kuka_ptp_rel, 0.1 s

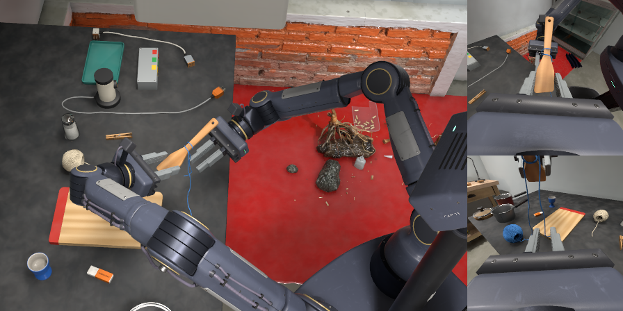R joints 7 66 26 76 46 49 58, 556 111 941, -4 97 -23, 100 4 0, 21. L joints 16 37 -2 74 42 85 64, 542 201 1038, 3 -88 -47, -100 -4 1, 38. Torso joints 495. Camera -174 599 2309, 42 -35 -83, -59 -80 3

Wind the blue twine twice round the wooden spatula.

R: PTP_REL {A1 -0.72, A2 0.76, A3 0.12, A4 -0.55, A5 0.16, A6 -0.61, A7 -0.02}
L: GRIP(28.6)
